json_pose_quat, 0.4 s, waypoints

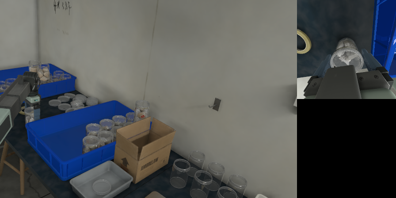R 540 520 86, 0 0 -100, 0 -100 0, 94. Camera -34 -773 852, 70 58 -41, 68 -72 14
{"arm": {"position": [0.540, 0.520, 0.086], "rotation": [0.000, 1.000, 0.000, 0.000], "gripper": 0.094}}

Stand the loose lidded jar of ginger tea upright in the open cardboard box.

{"arm": {"position": [0.540, 0.520, 0.084], "gripper": 0.078}}
